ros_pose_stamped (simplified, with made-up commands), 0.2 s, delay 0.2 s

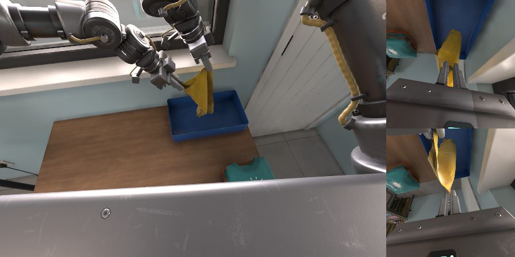R 550 -80 363, 5 -42 -91, 99 12 0, 2. L 537 22 292, 6 -57 -82, 100 -2 9, 12. Base. Camera 115 -3 725, 48 -3 -88, -6 -100 0
right_pose: {position: {x: 0.5504, y: -0.0795, z: 0.3631}, orientation: {x: 0.646, y: 0.732, z: -0.144, w: 0.160}}
right_gripper: {position: 0.0021}
left_pose: {position: {x: 0.5370, y: 0.0220, z: 0.2921}, orientation: {x: 0.690, y: 0.658, z: -0.182, w: 0.239}}
left_gripper: {position: 0.0121}
base: {forward: 0.0000, left: 0.0000, turn_left: 0.000}

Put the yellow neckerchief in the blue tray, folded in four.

right_pose: {position: {x: 0.5504, y: -0.0795, z: 0.3632}, orientation: {x: 0.646, y: 0.733, z: -0.144, w: 0.160}}
right_gripper: {position: 0.0000}
left_pose: {position: {x: 0.5333, y: 0.0214, z: 0.2914}, orientation: {x: 0.690, y: 0.658, z: -0.182, w: 0.240}}
left_gripper: {position: 0.0261}
base: {forward: 0.0000, left: 0.0000, turn_left: 0.001}
